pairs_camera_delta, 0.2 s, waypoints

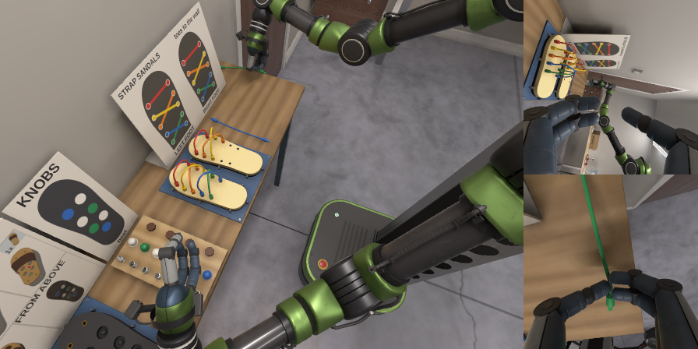R -19 -402 1056, 0 54 84, 49 -73 47, 0, tips 0 -8 130, 12 7 132, -12 8 131. L -147 116 504, -8 -83 54, -7 -54 -84, 26, tips 0 22 129, 12 -21 131, -12 -21 131. Base. Camera 1586, 3 -49 -87

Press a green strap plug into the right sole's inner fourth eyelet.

R: position x=-2 y=+3 z=-6 rotation rx=+0.2 ry=-0.3 rz=+0.2 thumb thumb_x=+0 thumb_y=+5 thumb_z=-2 index index_x=+0 index_y=-4 index_z=-1 middle middle_x=+0 middle_y=-2 middle_z=-1 | L: position x=+0 y=+0 z=+1 grip=+1 thumb thumb_x=+0 thumb_y=+1 thumb_z=+0 index index_x=+0 index_y=+0 index_z=+0 middle middle_x=+0 middle_y=+0 middle_z=+0 | base forward=+0 left=+0 turn_left=+0.0
